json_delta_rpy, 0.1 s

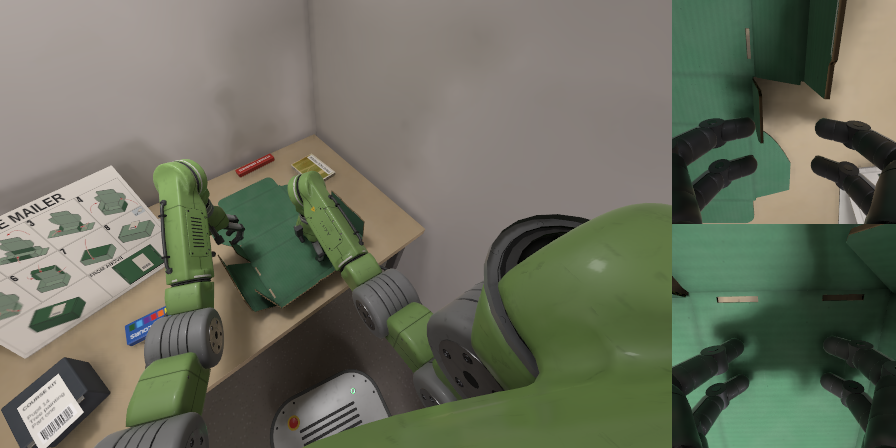R 516 -145 14, 0 0 -100, -97 -24 0, 67, tips 18 -41 143, 18 42 143, -18 41 143, -18 -41 143. L 580 103 89, 2 2 -100, -23 97 1, 46, tips 19 32 133, 18 -31 132, -18 -30 133, -18 32 134. Base. Camera 94 -29 720, 54 -24 -81, -41 -91 0

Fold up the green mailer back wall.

{"right": {"grip": 0.41}, "left": {"position": {"x": 8.4, "y": -5.7, "z": -1.7}, "rotation": {"roll": 0.4, "pitch": -1.7, "yaw": 0.0}, "grip": 0.32, "thumb": {"thumb_x": 0.0, "thumb_y": 1.7, "thumb_z": 0.4}, "index": {"index_x": 0.0, "index_y": -3.4, "index_z": 1.6}, "middle": {"middle_x": 0.0, "middle_y": -4.0, "middle_z": 1.4}, "ring": {"ring_x": 0.0, "ring_y": 4.3, "ring_z": 0.2}}}
